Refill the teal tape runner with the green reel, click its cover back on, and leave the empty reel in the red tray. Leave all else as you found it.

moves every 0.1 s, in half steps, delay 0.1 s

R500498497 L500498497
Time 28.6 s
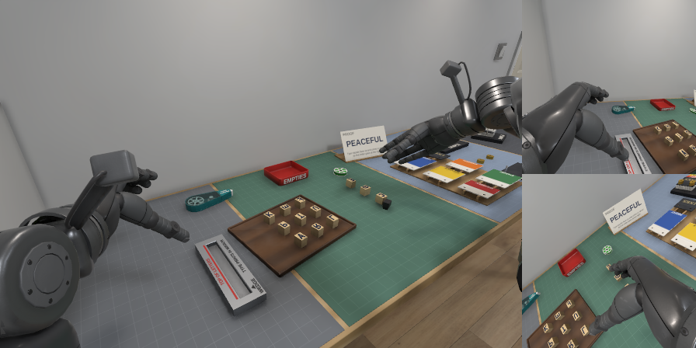C527 R575562402421561508531529590096t515488623i521606624m504606625r487607622l472604602e674562378 L464554335543562566557538427096t515512623i521394624m504394625r487393622l472396602e474602250

hold
Li501500500r500511501l500502501
Li502500500m501500500r500542494l502524507
Li502500500m502500500r502563467l506554496
Lr503549448l507560468
Ll505537455
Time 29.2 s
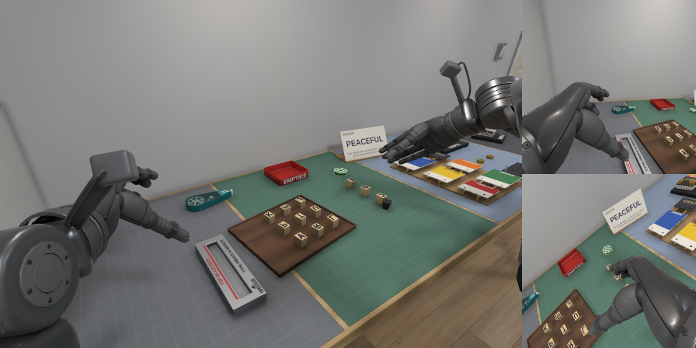C527 R575563402421561508531530590096t515488623i521606624m504606625r487607622l472604602e674562378 L464554335543562566557538427096t515512623i523395624m505394625r488439612l474425609e474602250

Ll501510466
Ll500500486
Lr500500498l500498495
Rm500498500 Lr500499496l500499497
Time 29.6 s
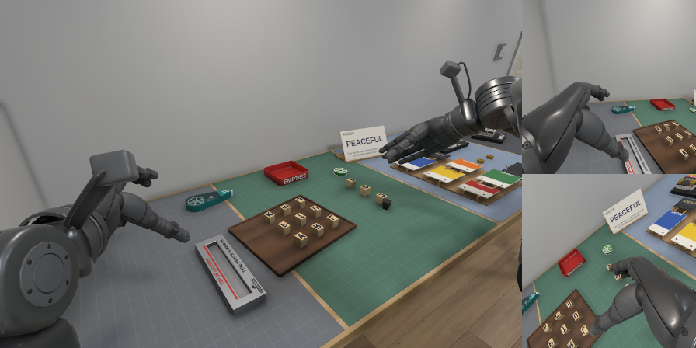C527 R575563402421561508531530590096t515488623i521606624m504606625r487607622l472604602e674562378 L464554335543562566557538427096t515512623i523394624m506394625r490460570l478462563e474602250

Ri498500500m500481499r500489501l500498501
Ri496500500m500456485r500458494l502476507 Lr500500498
Ri495500500m502446462r502437467l506446496 Lr500500499
Rm502461457r503451448l507440468
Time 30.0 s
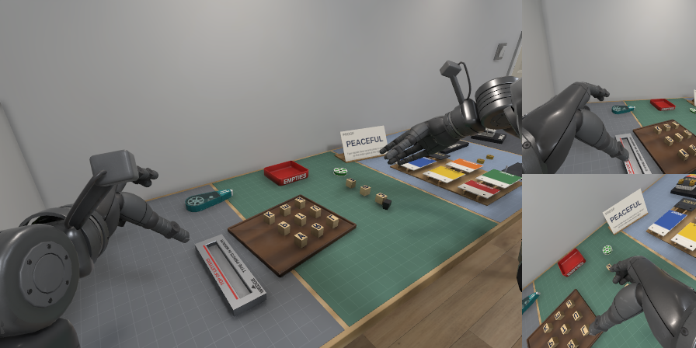C527 R575563402421561508531530590085t515488623i518605624m504571616r487575619l473588608e674562378 L464554335543562566557538427096t515512623i523394624m506394625r490460567l478461560e474602250

Ri498500500m502484470l505463455
Rl501490466
Rm500499494l500500486
Ri500499500m500500496r500501495l500501494 Li500502501
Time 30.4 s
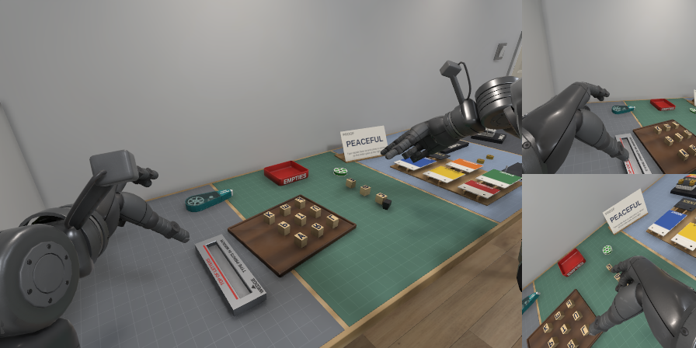C527 R575563402421561508531529590072t515488623i515605624m506544578r490539571l479538564e674562378 L464554335543562566557538427096t515512623i523394624m506394625r490460566l478461560e474602250

R504494496501496499500t500506501i500494501m500500497 L511500503496500501500t500494501i500509501m500506500
R509492495504490499500t500511501i500489501 L526502517490500504500t500489501i500514501m500512500
R516488491506484497500t500512501i500486501r500500499 L547504533481500506500t500488501i501512500m500512500
R522486488509478495500t500513500i500486500 L566508548474502510500t500487500i501510500m500512500
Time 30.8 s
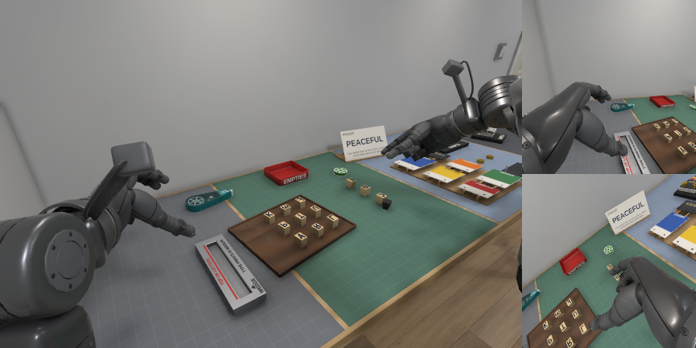C527 R576562401421561505528528592058t515496624i515596625m506544574r490540566l479539560e676563376 L467554338542566563557535425084t515504624i523407626m506403625r490460566l478461560e473601251

R525484488509472492500t500512500i500487500 L578512556468502513500t500489500i500504500m500510500
R526482487510468491500t500513500i500494500 L584514562465502513500t500494500i500504500m500505500
R528482486512468492500t500506500i500495500 L587514562463502513500i499500500m501500500
R528482486512468492500t500504500 L588514563463502513500t500489500i500506500m500505500r500500498l501500498e507416558
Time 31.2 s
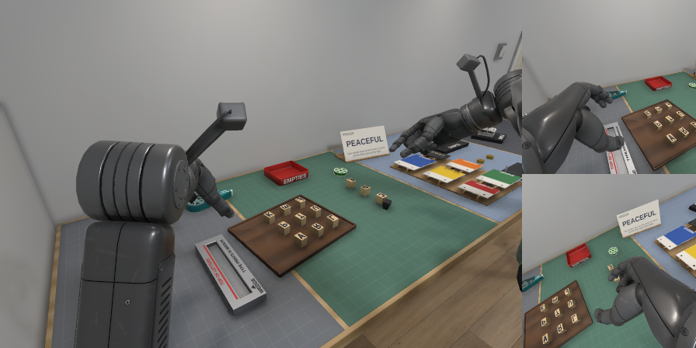C527 R581559399425566494510520597036t515511624i515582625m506544574r490540566l479539560e680565370 L483558349537581545553521418064t515492624i524414626m506413625r490460566l478461560e473591261

R528482486512466492500t500505500i500493500m500500499l500500499 L581514559467500511500t500499500i500501500m500502500r500501500l501500500e503404541
R526480484512466492500t501520497i501479497m500500497r500500497l501501498 L571512551470500511500t500491499i500505499m500506499r500500499l500500499e507404534
R523482484509470492500t500503500i500496500m500499500r499500500l501500500 L555510539478500509500t500504500i500499500m500499500r500500501l500500501e513426532
R520484487507474493500t499495501i499507501m500500501r500500501l500500501 L537504526486502505500t500504500e515448525
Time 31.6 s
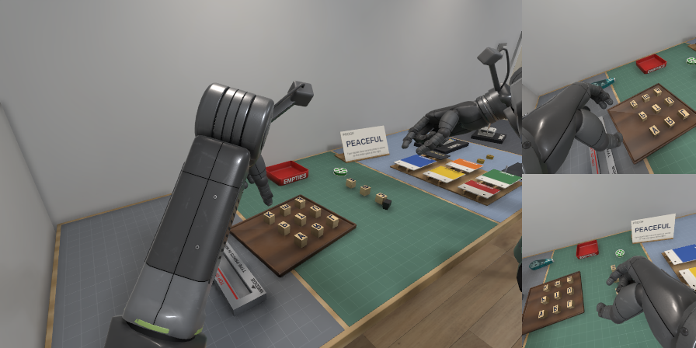C527 R587556396431570483488512598017t516524623i516567624m506544572r490540565l479539558e683569366 L499562360530593524551506414053t515485624i523418625m506417625r490460565l479461559e474573272

R515488489507480496500t499490501 L519504512491500502500e508474514
R512492492506488497500 Li500499500
R506494495503494497500
hold
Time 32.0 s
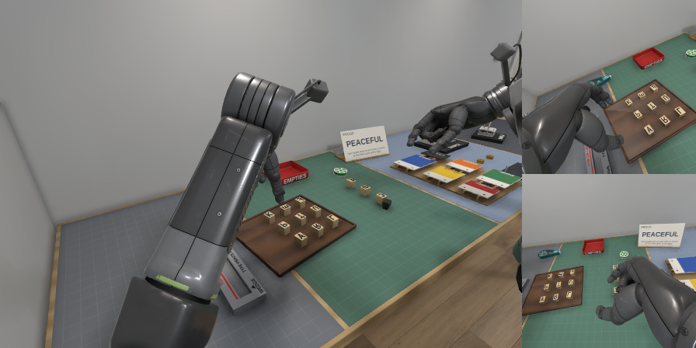C527 R590555394436573477476509597031t515515624i515579626m506544574r490540566l478539560e683571366 L502563363528594519551502414060t515491624i524416626m506415625r490460566l479461560e476566275

L503496497
hold
hold
hold
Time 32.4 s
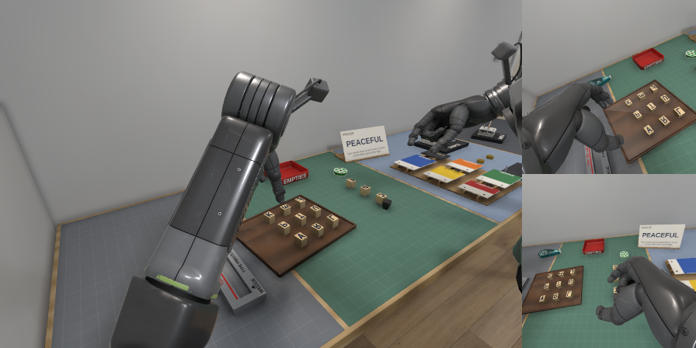C527 R590554394436574477476509597031t515515624i515579626m506544574r490540566l478539560e683571366 L503563363528594519551502414060t515491624i524415626m506415625r490460566l479461560e476566275

hold
R500496494 L502496496
L500494494
R500496494
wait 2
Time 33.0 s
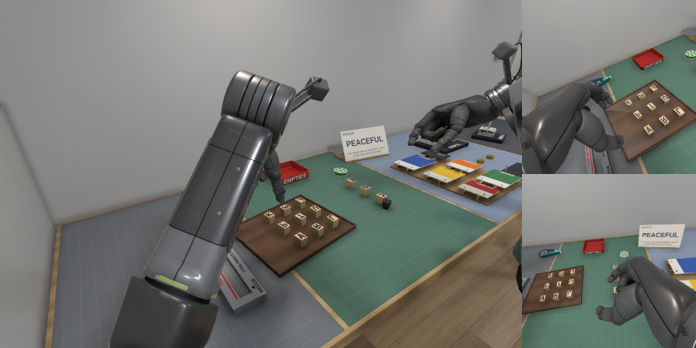C527 R590554394436574477476509597031t515515624i515579626m506544574r490540566l478539560e683571366 L503562363528594519551502414060t515491624i524415626m506415625r490460566l479461560e476566275

hold
B503500495
B510501481
B519503464
B527504449
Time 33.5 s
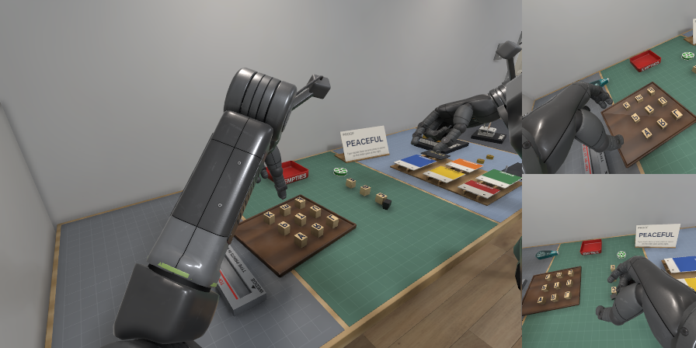C527 R593554395435574480479509597031t515515624i515579626m506544574r490540566l478539560e683571365 L505562367528594518548502412060t515491624i524415626m506415625r490460566l479461560e475566278

L496502501 B533504440
B535503436
B533503439
B528503447
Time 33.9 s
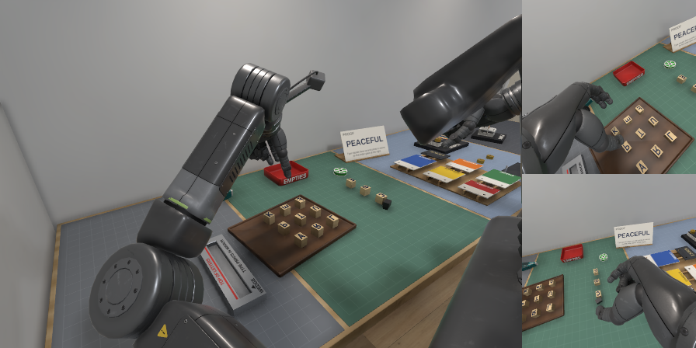C527 R603554402433574492498509600031t515515624i515579626m506544574r490540566l478539560e687571356 L511563391531594512531502405060t515491624i524415626m506415625r490460566l479461560e467566307

B520502461
B511501478
hold
hold
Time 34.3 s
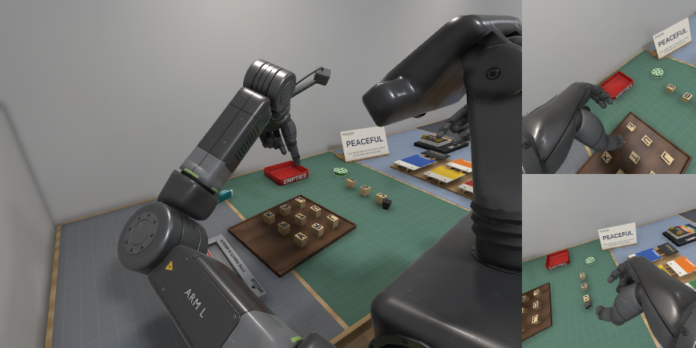C527 R610554405432574499508509599031t515515624i515579626m506544574r490540566l478539560e689571348 L518562403532594509521502402060t515491624i524415626m506415625r490460566l479461560e465566328

hold
hold
hold
R480500502500494503500t500501500 L487500501493498501500e497482497
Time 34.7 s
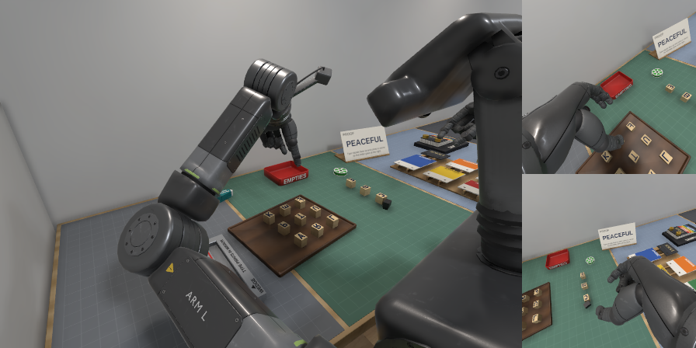C527 R610554404432574499508509599031t515515624i515579626m506544574r490540566l478539560e689571348 L518562402532594509521502402060t515491624i524415626m506415625r490460566l479461560e465566327

R457504504503488506500 L474502505487494504500e496466493
R430510510504480510500 L456506511480490505500e503462497
R412514513505474512500 L444512516473488506500e514466506
R397516515505470514500 L438518519469486507500e518456508
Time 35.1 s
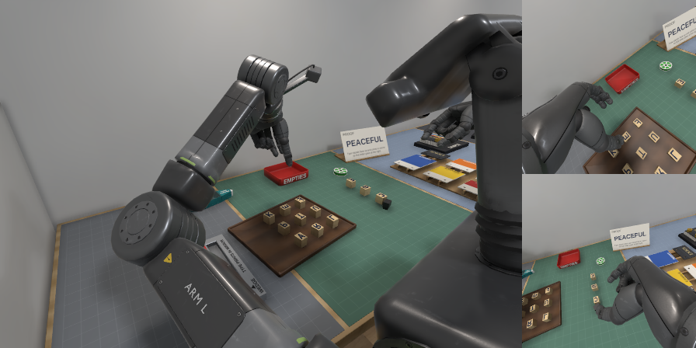C527 R600556406429570493497507600031t515516624i515579626m506544574r490540566l478539560e688571353 L511564404530595500526492404060t515491624i524415626m506415625r490460566l479461560e465561327

R393518517506468516500 L435518521467484509500e526452511
R390520517505468517500 L434518520467484509500e536460519
R390520517505468517500 L436520519469486507500
R390522517506468516500 L434526517479486506500
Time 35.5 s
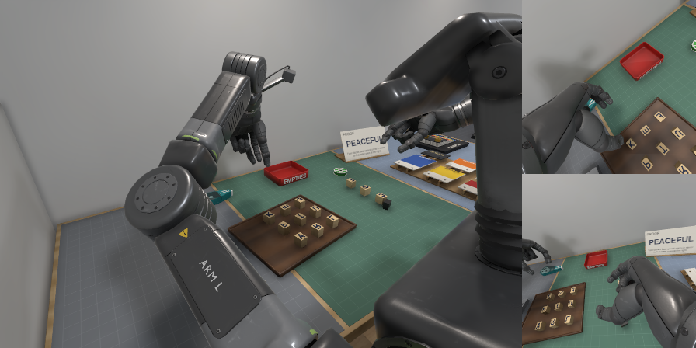C527 R578560409426563478474503596031t515516624i515579626m506544574r490540566l478539560e684569366 L498568408526594480537471412060t515491624i524415626m506415625r490460566l479461560e470552329

R390522517506468516500 L430528515493488504500
R390524517505468517500 L423532514513490502500
R389524518505468514500 L420536514528490501500
R387524516507476505500 L419540512537490499500
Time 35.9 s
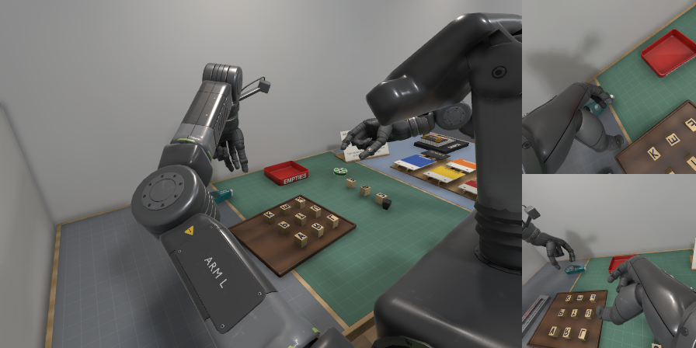C527 R556565413426556462452495588031t515516624i515579626m506544574r490540566l478539560e674568383 L483575412526595481545471415060t515491624i524415626m506415625r490460566l479461560e471553330

R389522515510484493500 L423540514538492497500
R390524514513488485500 L432538511534494499500
R390524514512490481500e385492576 L443534509530494500500
R392524512512492481500e384488563 L457526507523496501500
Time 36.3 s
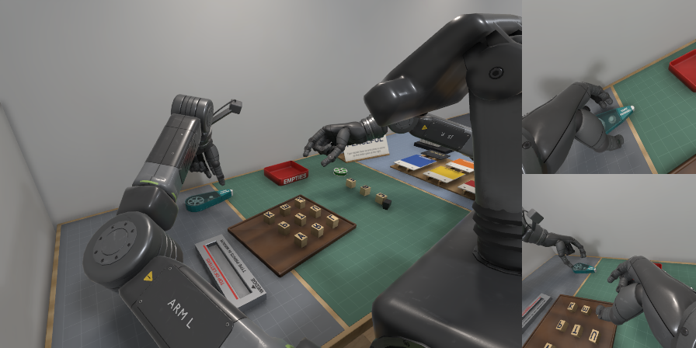C527 R533571416435563457440493580031t515516624i515579626m506544574r490540566l478539560e655570401 L468583416527596506549492413060t515491624i524415626m506415625r490460566l479461560e458565320

R393524514514492479500 L472518502516498499500
R392528512514492479500 L486506499
R392528512514492479500
R392528512512492481500
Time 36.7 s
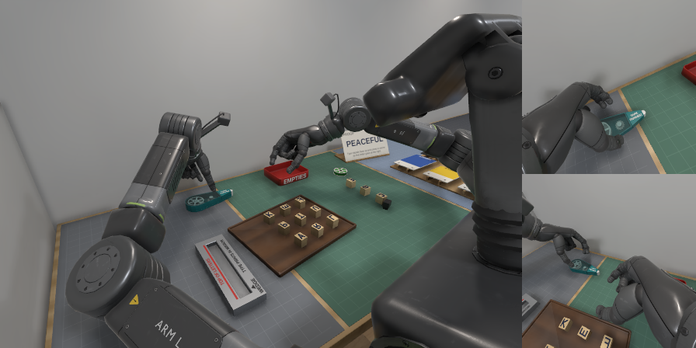C527 R511577419448575459434496575031t515516624i515579626m506544574r490540566l478539560e630567413 L463587418527595515550500414060t515491624i524415626m506415625r490460566l479461560e454571315

R395528513512494481500
R405528512512494484500
R419522509511494485500
R444516508509496489500
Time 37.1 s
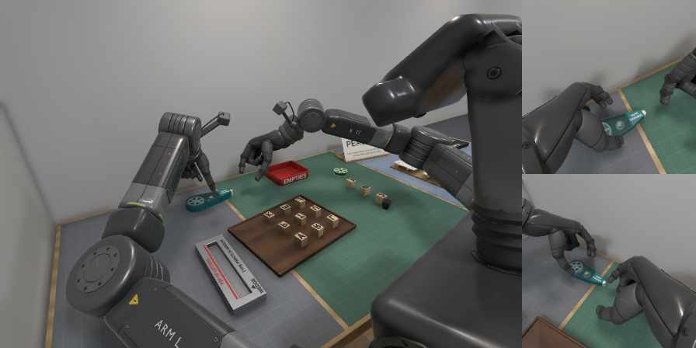C527 R490584422461584462430499571031t515516624i515579626m506544574r490540566l478539560e605565416 L462587418527595515550500414060t515491624i524415626m506415625r490460566l479461560e454571315

R464508503506498495500
R486502502503500497500
hold
R501498499
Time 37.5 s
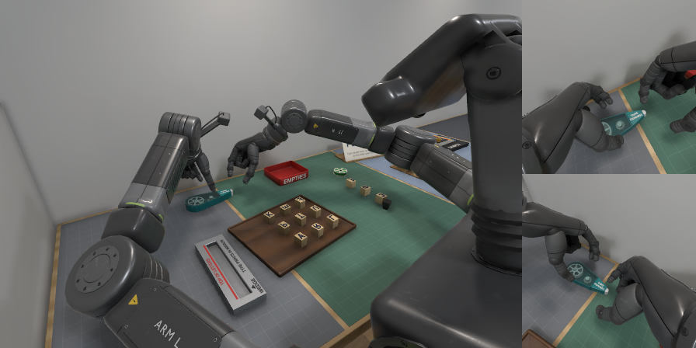C527 R484586423465587465429500570031t515516624i515579626m506544574r490540566l478539560e595564414 L463587417527595515550500414060t515491624i524415626m506415625r490460566l479461560e454571315

hold
hold
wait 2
L504498499
hold
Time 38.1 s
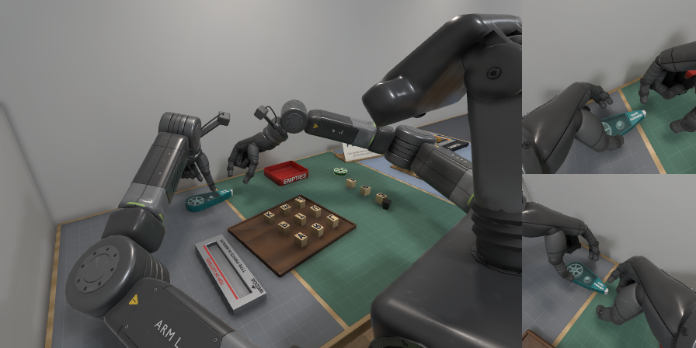C527 R484586423465587465429500570031t515516624i515579626m506544574r490540566l478539560e595564414 L463587417527595515550500414060t515491624i524415626m506415625r490460566l479461560e454571315

R503498500
hold
hold
R502496496
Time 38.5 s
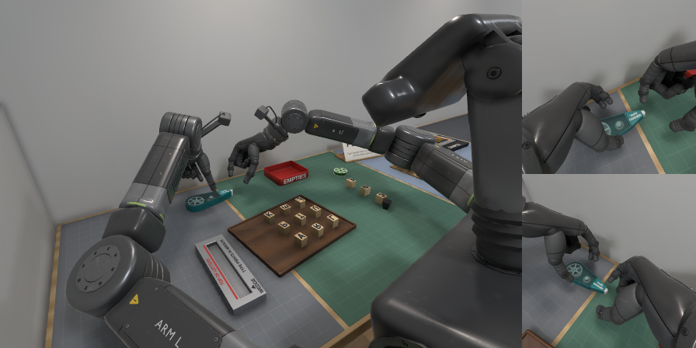C527 R484586424465587465429500570031t515516624i515579626m506544574r490540566l478539560e595564414 L463587418527595515550500413060t515491624i524415626m506415625r490460566l479461560e454571316

R495504491 L503506500
R484518485500498500500 L505524506503498500500
R474530481 L507538507
R474530481 L505540506500498500500
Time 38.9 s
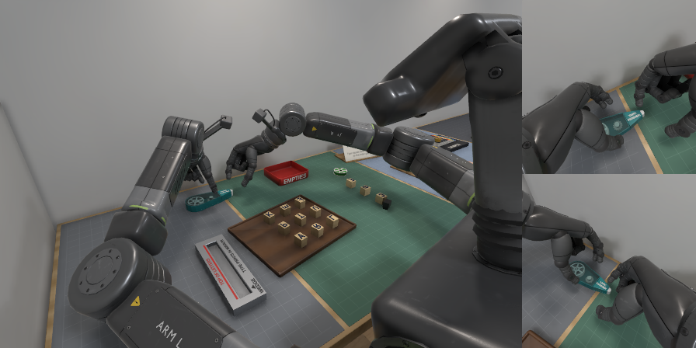C527 R482589422466587464428500569031t515516624i515579626m506544574r490540566l478539560e594565414 L464590419527595516551500414060t515491624i524415626m506415625r490460566l479461560e454572316

R481526485 L504528502500498500500
R491522490 L504522499
R499520496 L501518499t500495500i500504500m500505500
R502518496 L501516499
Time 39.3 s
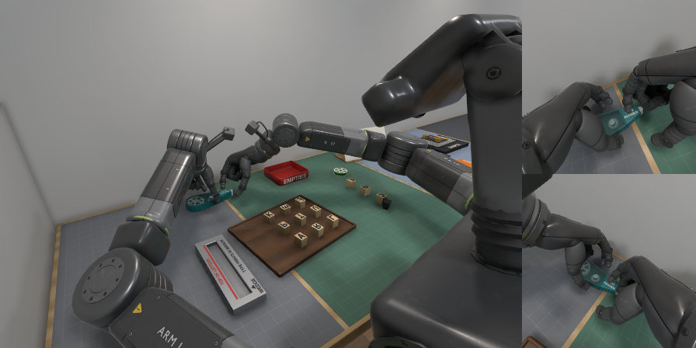C527 R478594420466587464428500569031t515516624i515579626m506544574r490540566l478539560e590567414 L464597419527595517552500414060t515491624i524415626m506415625r490460566l479461560e454576315

R501520499 L501512499i500504500m500505500
R501524499e500508500 Lt501489499i500505499m500505499r500500499l500500499
R501532499 Lt500499500i500502500m500501500r499500500l500500499
R503538497i499500500 Ll501500500
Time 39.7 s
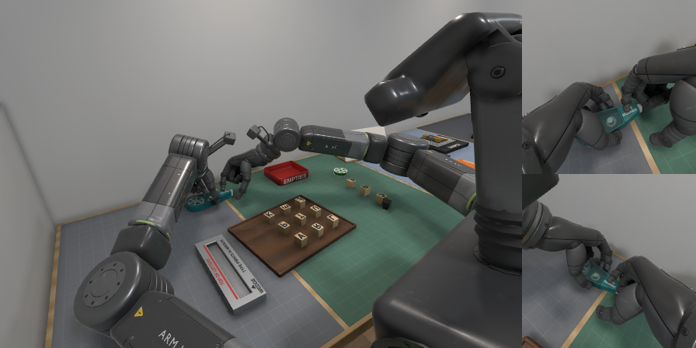C527 R478596420464586465428498569030t515516624i516578626m506544574r490540566l478539560e591569414 L465599419527595517552500414045t516482624i524422625m506422625r490460566l479461559e454578315

R500542497 Ll500500501
R502540496496498493500i498501500
Lt500501500r501500500
hold
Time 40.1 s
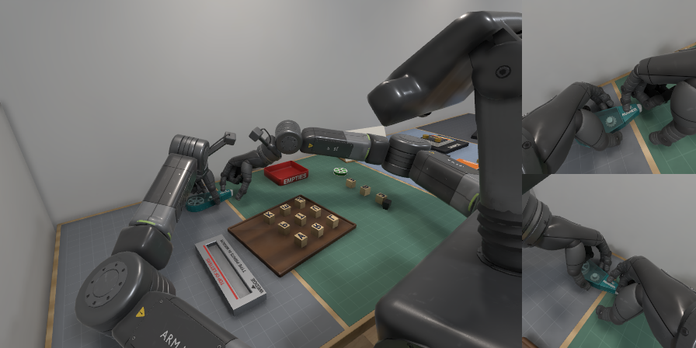C527 R478597420462586466428495569030t515516624i517577625m506544574r490540566l478539560e592569414 L465599419527595517552500414049t515485624i524421626m506421625r489460566l478461560e454578315

Ri496501501 Ll501500500
Ri496501501
hold
Ri495500501
L497494500
hold
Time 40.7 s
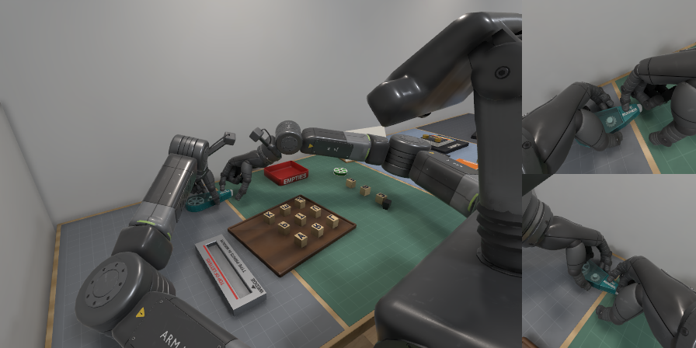C527 R478596420461586466428494569031t515516624i516579625m506544574r490540566l478539560e592570414 L464599419527595517552500414049t515485624i524421626m506421625r490460566l479461560e454578316

R502540496
Ri495500500
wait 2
L499500501
L500502503t500497500i500503500m500503500
Lt500491500i500509500m500508500
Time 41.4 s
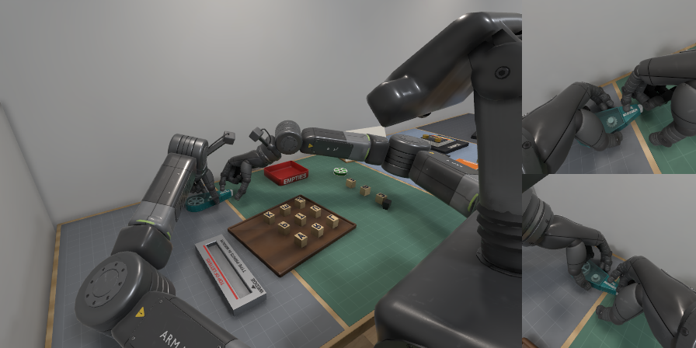C527 R478596420461586466428494569030t515516624i515578626m506544574r490540566l478539560e592570414 L464599419527595517552500414049t515485624i524421626m506421625r490460566l479461560e454578316

L500500500t500497500i500501500m500501500
Lt501488498i499505499m500505498r500500498l500500498
Ri496501499 Lt502477495i499509498m500510497r500500497l500500497
Lt502469491i499514497m500515496
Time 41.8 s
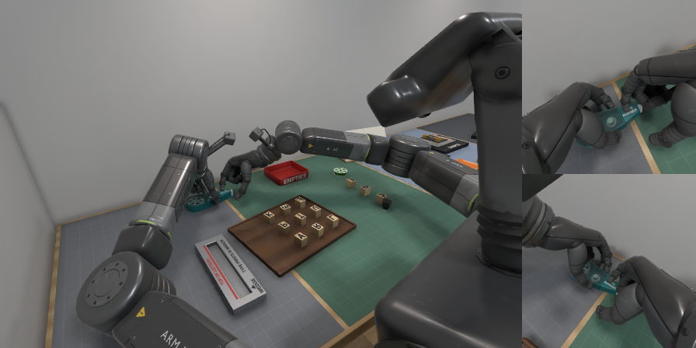C527 R478596420461586466428494569030t515516624i515578626m506544574r490540566l478539560e592570414 L464599419527595517552500414040t515481624i523426625m506425625r490460566l479461559e455578316

Lt502471491r500500497l501500497
L499494501t502469490i499514496m499516495r500500497
Ri496500501 L499490501i499514497l501499498
L499484501r499500497l500500498
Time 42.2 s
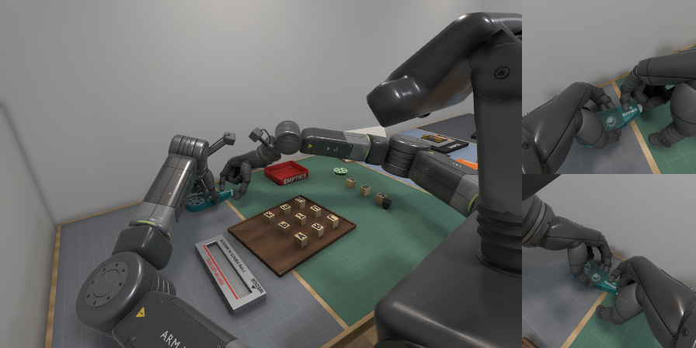C527 R478597420461586466428494569031t515516624i515579624m506544574r490540566l478539560e592570414 L464599419527595516552500414036t516479624i524429625m506426625r491460562l479461556e455578316

Ri496500501 L500480500l500500498
L499480499r500499497l500500498
L500492500
Lr500499498l500499498
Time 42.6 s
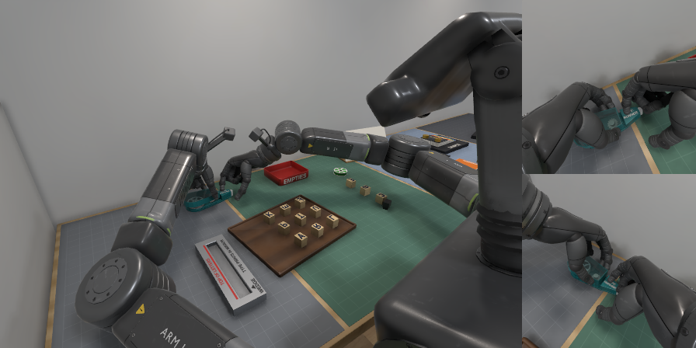C527 R478596420461586466428494569031t515516624i515579625m506544574r490540566l478539560e592570414 L464596419527595517552501414035t515478624i524429625m506426625r490460559l479460553e455577316

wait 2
Ri496500501 Li498514496r500499499l500499499
hold
L501502499
Ri496500500 L500504500r499498500
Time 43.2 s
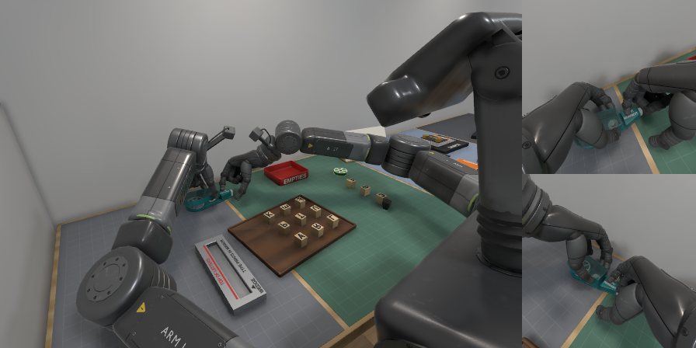C527 R478596420461586466428494569030t515516624i515578626m506544574r490540566l478539560e592570414 L464596420527595517552500414035t515478624i523429625m506426625r490458556l478459551e455576316

hold
hold
hold
R507524496 L497484500
R510508493 L490470498
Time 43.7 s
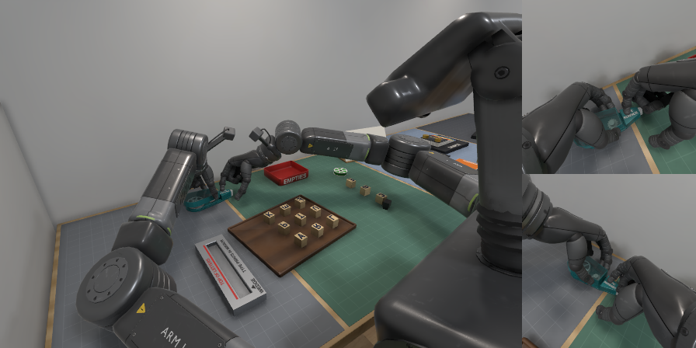C527 R478596420461586466428494569030t515516624i515578626m506544574r490540566l478539560e592570414 L464596420527595517552500414035t515478624i523429625m506426625r490457556l478459551e455577316

R513490493 L470464497500502500500
R512474492t500497500i497500499 L449468492
R505460490497504494500t500496500i499502499 L426474487500504500500
R489454488500508497500i501502499 L412478484500506500500
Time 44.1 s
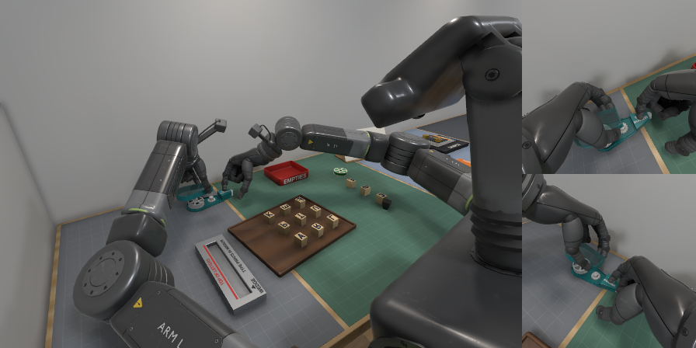C527 R480595419465587464428499569032t515515624i513580626m506544574r490540566l478539560e592567414 L458591420527595516551500414035t515478624i523429625m506426625r490457556l478459551e454573316

R459466488503516494500i502501500 L410488482500506500500
R431478487507522490500 L421500483500506500500
R420492487509526489500 L441504486
R423502487507528490500 L459504488501502501500
